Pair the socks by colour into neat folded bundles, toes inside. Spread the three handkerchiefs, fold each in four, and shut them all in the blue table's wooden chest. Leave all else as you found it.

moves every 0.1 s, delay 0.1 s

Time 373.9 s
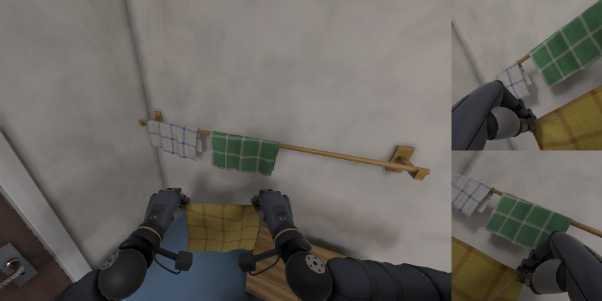C527 R525588346479563575500423564000t514541625i521551626m504548626r487547621l473549609e615590289 L472588346521563575500577436000t514458626i521449626m504450626r488453622l473451609e395611263 E497528

hold
hold
hold
hold
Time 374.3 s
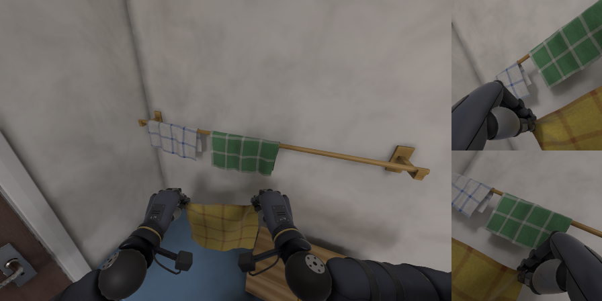C527 R524588346479563575500423564000t514541625i521551626m504548626r487547621l473549609e615590289 L472588346521563575500577436000t514458626i521449626m504450626r488453622l473451609e395611263 E497528

hold
E500502
E502517
E506544
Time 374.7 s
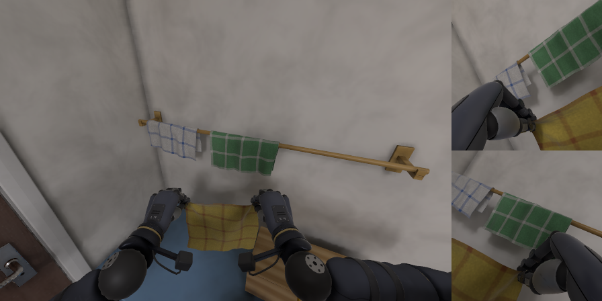C528 R525587346479563575500423564000t514541625i521551626m504548626r487547621l473549609e615590289 L472587346521563575499577436000t514458626i521449626m504450626r488453622l473451609e395610263 E497528

E509571
E511584
E509575
E506549
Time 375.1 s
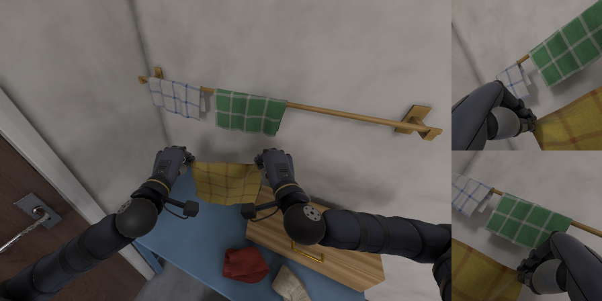C544 R529582349482563576503423564000t514541625i521551626m504548626r487547621l473549609e617584288 L477582351524563574497577436000t514458626i521449626m504450626r488453622l473451609e396605271 E499545

hold
hold
hold
hold
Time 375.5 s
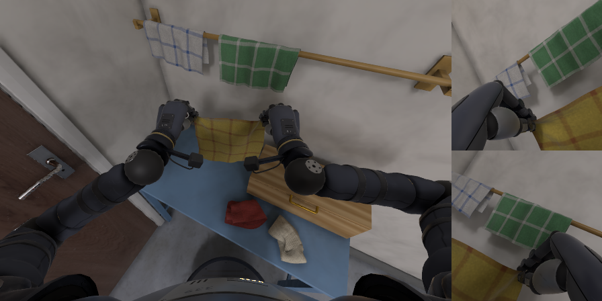C551 R531580350483563576504423564000t514541625i521551626m504548626r487547621l473549609e618583288 L479580353525563574496577436000t514458626i521449626m504450626r488453622l473451609e397603275 E500552

hold
hold
hold
hold
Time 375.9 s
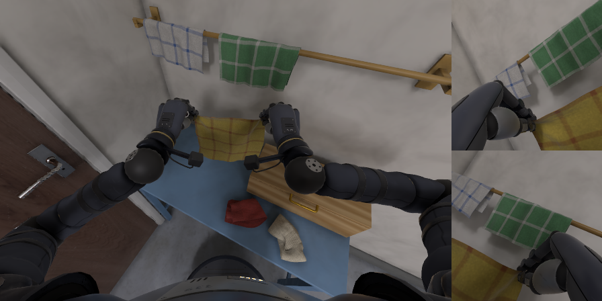C551 R531580350484563576504423564000t514541625i521551626m504548626r487547621l473549609e618583288 L479580353525563574496577436000t514458626i521449626m504450626r488453622l473451609e397603275 E500552

hold
R499500500 L499500500
R496502502 L496503503
R491505505499501500500 L491506506499501500500
R486509509498501500500 L485509511498501500500
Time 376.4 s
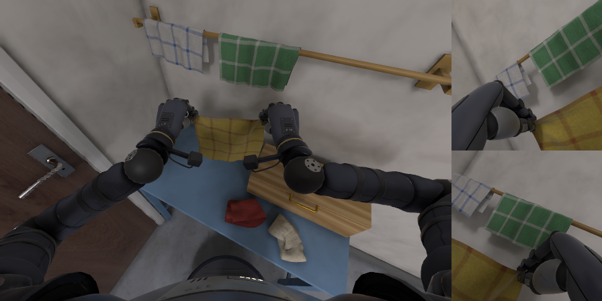C551 R530581351484563576504423564000t514541625i521551626m504548626r487547621l473549609e615584290 L478581354525563574496577436000t514458626i521449626m504450626r488453622l473451609e395602273 E500552

R482511511498501500500 L481511514498501500500
R482511512498502500500 L481512516498501500500
R483511513497502500500 L482512516497501500500
R484512513e481505512 L483511516497502500500
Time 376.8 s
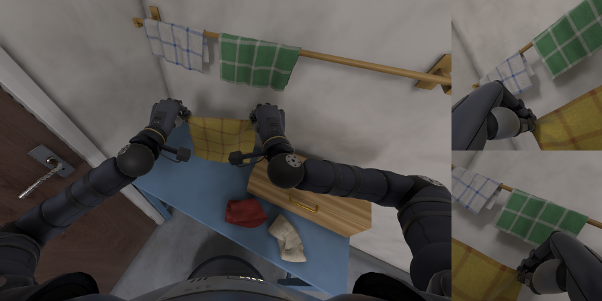C551 R522586356485565574505425566000t514541625i521551626m504548626r487547621l473549609e607589295 L470586360526565571494574433000t514458626i521449626m504450626r488453622l473451609e389598270 E500552

R484512514498501501500e482504511 L484511516498502500500
R485511514498502501500 L485511517498501500500
R486511513498502500500 L486512517498501500500
R487512513497501500500 L487512517498501500500
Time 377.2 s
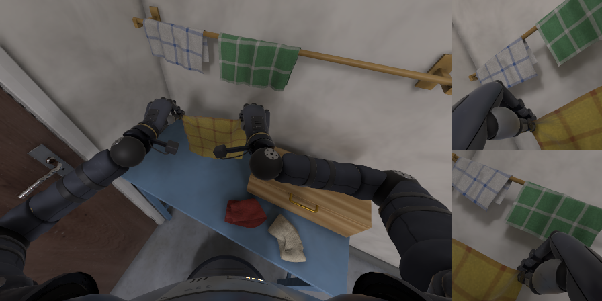C551 R515591362487568572508428569000t514541625i521551626m504548626r487547621l473549609e598591300 L463591368528568568493572431000t514458626i521449626m504450626r488453622l473451609e386594269 E500552

R487512514497501500500 L488511517498501500500
R488511515498502500500 L488511518498502501500
R489511515498502501500 L489511518498502501500
R489511516498501501500e487500507 L490511519498501500500
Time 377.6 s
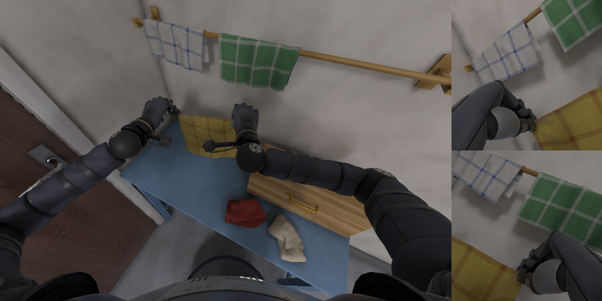C551 R510597368489570570509431571000t514541625i521551626m504548626r487547621l473549609e591593302 L457597376529570565490569429000t514458626i521449626m504450626r488453622l473451609e385592271 E500552

R490511517498501500500 L491511520497501500500
R492511518498502500500 L492511521497502500500
R492511519498502501500 L492511522498502501500
R493511520498501501500 L493512522498501501500e503492514
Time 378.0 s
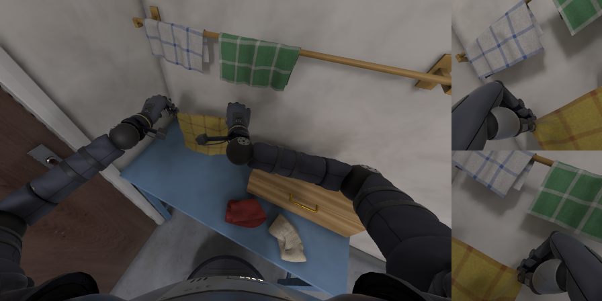C551 R505602376490573568512433573000t514541625i521551626m504548626r487547621l473549609e585594305 L453602385531573561489567426000t514458626i521449626m504450626r488453622l473451609e385589276 E500552

R494511521498501500500 L495512523498501500500
R495511521498502500500 L496511524498502500500
R495511521497502501500 L496511524498502500500
R496511522e487496507 L496510525498501501500
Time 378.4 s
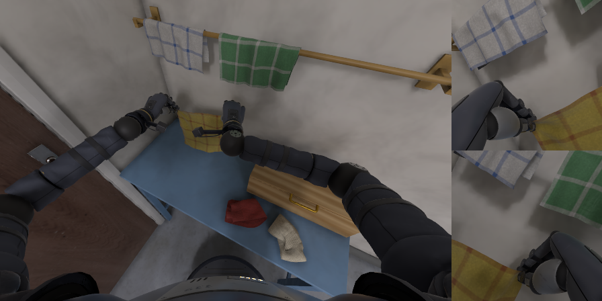C551 R503607385491575566514436575000t515541625i521551626m504548626r487547621l473549609e579594307 L451607395532575558486564425000t514458626i521449626m504450626r488453622l473451609e388585283 E500552

R497511522498501500500e488495507 L498510524498501501500
R498509518498501500500e489497505 L498508520498501501500
R499506512499501501500 L499506514
R499502506 L499502506
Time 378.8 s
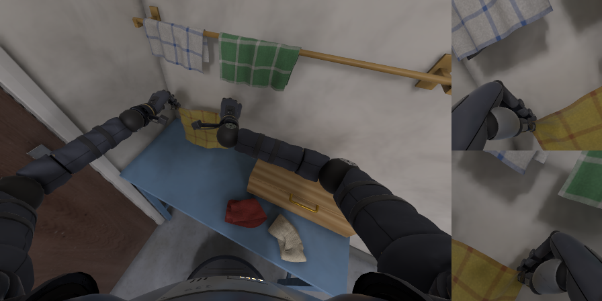C552 R501612394492577563516438577000t515541625i521551626m504548626r487547621l473549609e574592309 L450612405532577555484562423000t514458626i521449626m504450626r488453622l473451609e392581291 E500552

L500500501
hold
hold
hold
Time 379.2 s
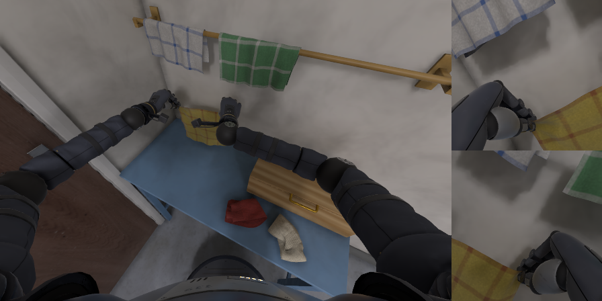C551 R501612395491577563516438577000t515541625i521551626m504548626r487547621l473549609e574592309 L450612406532577555484562423000t514458626i521449626m504450626r488453622l473451609e392581291 E500552

hold
hold
hold
hold
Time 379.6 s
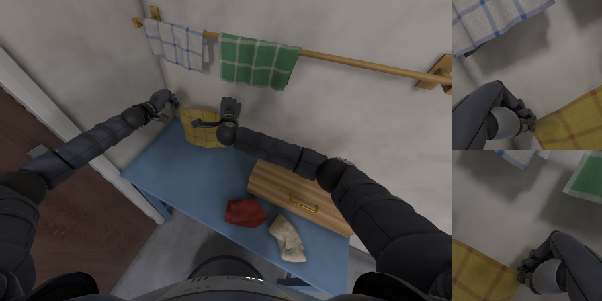C551 R501612395491577563516438577000t515541625i521551626m504548626r487547621l473549609e574592309 L450612406532577555484562423000t514458626i521449626m504450626r488453622l473451609e392581291 E500552

hold
hold
hold
hold
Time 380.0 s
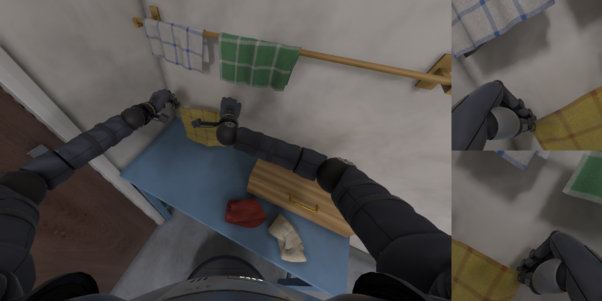C551 R501612395491577563516438577000t515541625i521551626m504548626r487547621l473549609e574592309 L450612406532577555484562423000t514458626i521449626m504450626r488453622l473451609e392581291 E500552

hold
hold
hold
hold
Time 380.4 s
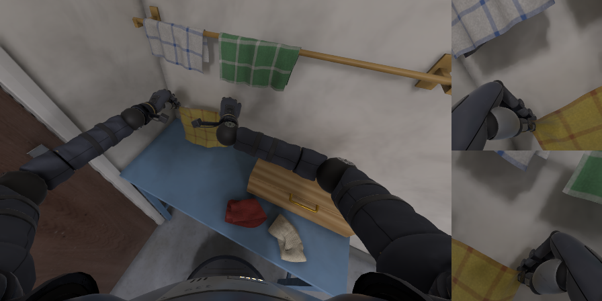C551 R501612395491577563516438577000t515541625i521551626m504548626r487547621l473549609e574592309 L450612406532577555484562423000t514458626i521449626m504450626r488453622l473451609e392581291 E500552

hold
hold
hold
hold
